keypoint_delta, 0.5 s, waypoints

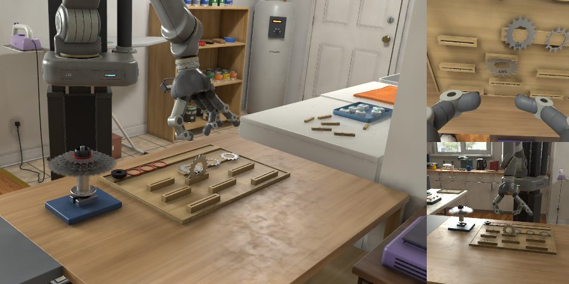R -12 388 1169, 21 96 -16, 65 -2 76, 46, tips 0 -36 158, 30 125 157, 0 34 160, -30 125 157. Base. Camera 529, 2 32 95, 100 -7 0

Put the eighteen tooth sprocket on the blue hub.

R507520509501499497504499494t500500500i500501500m500499500 B500500500
